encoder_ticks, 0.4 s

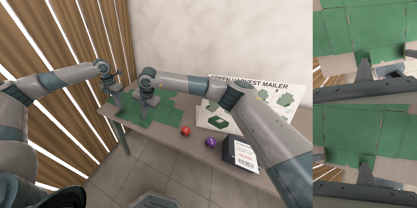R joints 87 -1 -85 93 -96 87 -73, 518 180 57, 3 14 -99, -21 -97 -15, 0. L joints 84 62 -81 107 96 -90 32, 556 354 58, -3 -15 -99, -22 -96 16, 0. Torso joints 591. Base. Head 13 42. Camera 137 22 522, 72 17 -67, 23 -97 0
3035,2031,1083,3108,958,3040,1214,0,3009,2754,1127,3264,3141,1025,2415,0,591,0,0,2048,2197,2526

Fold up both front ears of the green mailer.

2985,2052,1071,3133,884,2957,1219,0,2952,2759,1133,3248,3172,1094,2382,0,591,0,0,2048,2197,2526
